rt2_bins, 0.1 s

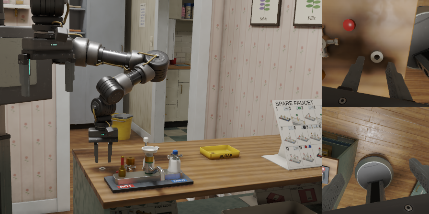R 599 -157 397, 0 0 -100, 0 -100 0, 110. L 292 291 46, 0 0 -100, -63 -77 -1, 37. Base. Camera 1433 -717 550, -64 75 -19, 76 65 4

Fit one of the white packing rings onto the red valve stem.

0 128 128 128 128 128 128 0 128 127 125 128 128 128 168 128 128 128
